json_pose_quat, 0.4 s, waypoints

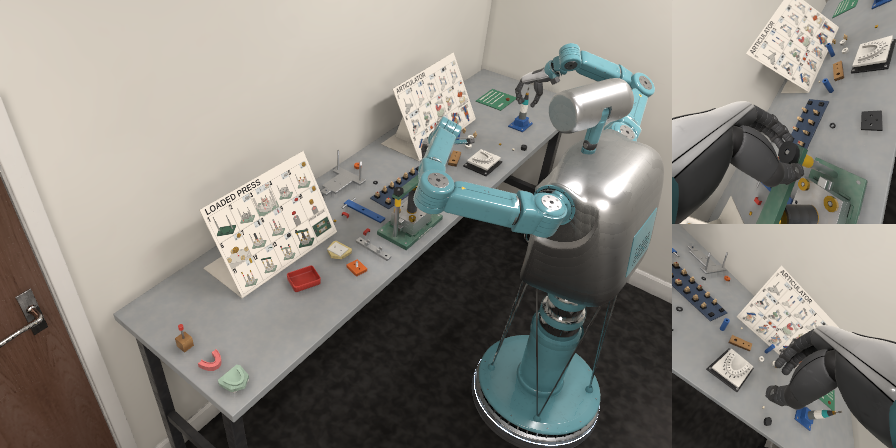R 427 -353 297, 0 0 -100, 100 0 0, 28, tips 15 25 124, 23 69 125, 7 68 126. L 523 94 213, 0 0 -100, -85 53 1, 33, tips 16 -22 124, 24 -70 126, 8 -70 125. Base. Camera -358 1575 1388, 50 -57 -64, -75 -66 0
{"right": {"position": [0.427, -0.353, 0.297], "rotation": [0.001, 0.706, 0.708, 0.000], "gripper": 0.028, "thumb": [0.015, 0.025, 0.124], "index": [0.023, 0.069, 0.125], "middle": [0.007, 0.068, 0.126]}, "left": {"position": [0.523, 0.094, 0.213], "rotation": [0.000, 0.485, -0.874, -0.003], "gripper": 0.033, "thumb": [0.016, -0.022, 0.124], "index": [0.024, -0.070, 0.126], "middle": [0.008, -0.070, 0.125]}, "base": [0.000, 0.000, 0.000]}

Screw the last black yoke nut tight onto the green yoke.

{"right": {"thumb": [0.015, 0.026, 0.124]}, "left": {"position": [0.523, 0.092, 0.213], "rotation": [0.002, 0.808, -0.590, -0.002], "gripper": 0.032, "thumb": [0.016, -0.022, 0.125], "index": [0.024, -0.071, 0.126], "middle": [0.006, -0.071, 0.125]}}
